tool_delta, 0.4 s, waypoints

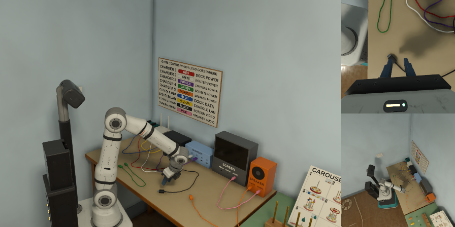R 7 903 1330, -31 90 31, 67 -2 74, 32. Base. Camera 970, 1 36 93, 100 -3 0

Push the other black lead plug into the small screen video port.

R485494519502499499500 B500500500
